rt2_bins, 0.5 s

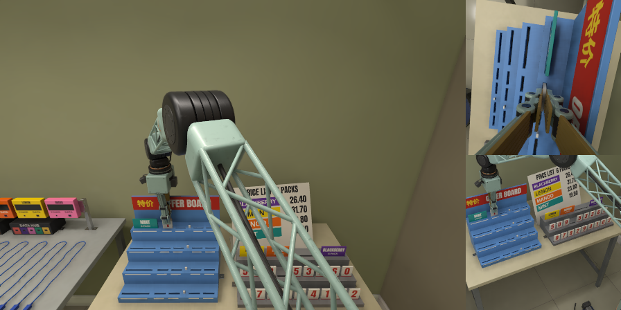R 872 507 260, 0 0 -100, 100 0 0, 4. Base. Camera 73 210 858, 94 0 -34, 0 -100 0

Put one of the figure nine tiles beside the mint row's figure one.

0 128 128 128 128 128 127 229 128 128 128
